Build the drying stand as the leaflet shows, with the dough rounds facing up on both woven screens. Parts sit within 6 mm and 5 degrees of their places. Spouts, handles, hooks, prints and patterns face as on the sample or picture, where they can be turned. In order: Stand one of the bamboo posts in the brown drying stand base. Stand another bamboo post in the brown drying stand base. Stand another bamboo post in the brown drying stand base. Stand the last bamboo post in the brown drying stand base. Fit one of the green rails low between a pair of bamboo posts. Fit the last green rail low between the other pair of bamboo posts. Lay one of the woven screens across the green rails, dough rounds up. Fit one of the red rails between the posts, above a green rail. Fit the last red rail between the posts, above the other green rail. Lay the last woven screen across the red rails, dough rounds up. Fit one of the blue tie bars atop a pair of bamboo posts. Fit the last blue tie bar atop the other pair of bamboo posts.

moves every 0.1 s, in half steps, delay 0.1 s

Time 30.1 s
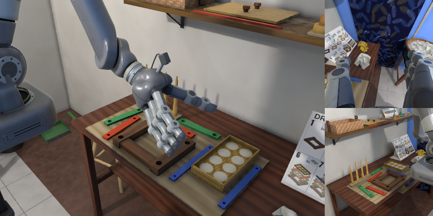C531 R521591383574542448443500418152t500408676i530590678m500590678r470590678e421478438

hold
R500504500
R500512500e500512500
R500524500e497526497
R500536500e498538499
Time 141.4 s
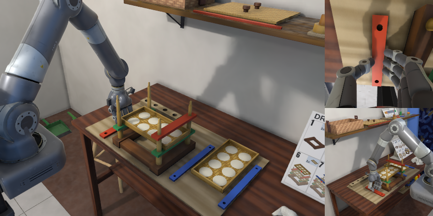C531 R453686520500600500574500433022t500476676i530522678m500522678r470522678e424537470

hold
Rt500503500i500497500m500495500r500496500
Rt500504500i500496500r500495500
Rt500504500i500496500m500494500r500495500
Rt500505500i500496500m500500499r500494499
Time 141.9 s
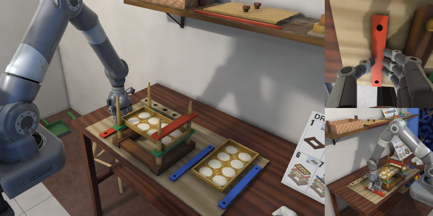C531 R453686520500600500574500433018t500478676i530519678m500519679r470519678e424537470

Rt500505500i500496500r500494499
R498502501t500505500i500496500
Rt500500501i500501500r500495500
Rt500505498i500498499m500497500r500497499
Rt500510496i500495498m500494499r500494498
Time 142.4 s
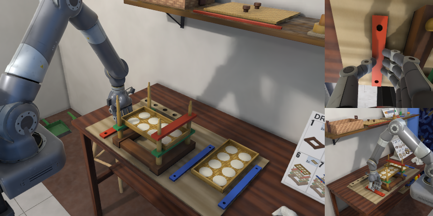C531 R454686520500600500574500433015t500481676i530517678m500520678r470517679e424537470

Rt500515493i500492497m500491497r500492496
hold
hold
R499494498
R499480498
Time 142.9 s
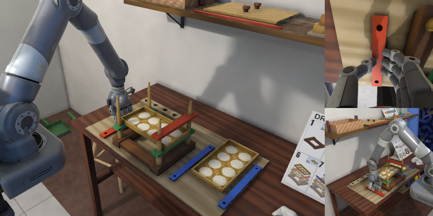C531 R453686520500600500574500433012t500481676i530517678m500517678r470517678e424537470

R500462500
R500452500
R500462500
R500480500
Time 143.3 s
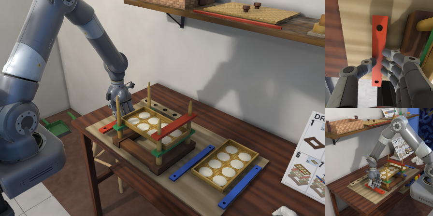C531 R453677520500600500574500433012t500481676i530517678m500517678r470517678e422533466

hold
hold
hold
R499472498
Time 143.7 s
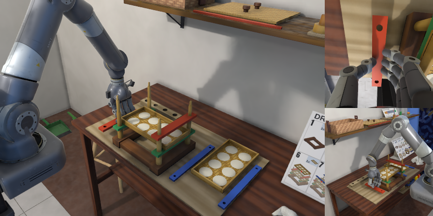C531 R453676520500600500574500433012t500481676i530517678m500517678r470517678e421531465

R499442496
R498418494
R500406494500502500500
R506400492
